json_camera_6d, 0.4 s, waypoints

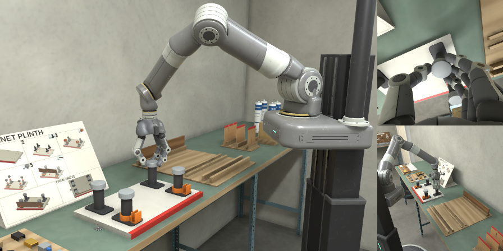R -150 141 1398, 1 98 22, 86 -12 49, 43, tips 0 -31 176, 30 20 177, 0 35 179, -30 21 176. Base. Camera 535, 1 -98 -20
{"arm": {"position": [-0.150, 0.141, 1.398], "rotation": [-0.507, -0.185, 0.842, 0.862, -0.120, 0.493], "gripper": 0.043, "thumb": [0.000, -0.031, 0.176], "index": [0.030, 0.020, 0.177], "middle": [0.000, 0.035, 0.179], "ring": [-0.030, 0.021, 0.176]}, "base": [0.000, 0.000, 0.000]}

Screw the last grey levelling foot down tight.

{"arm": {"position": [-0.149, 0.142, 1.401], "rotation": [0.389, -0.188, 0.902, 0.921, 0.061, -0.384], "gripper": 0.028, "thumb": [0.000, -0.024, 0.174], "index": [0.030, 0.021, 0.176], "middle": [0.000, 0.023, 0.176], "ring": [-0.030, 0.023, 0.177]}, "base": [0.000, 0.000, 0.001]}
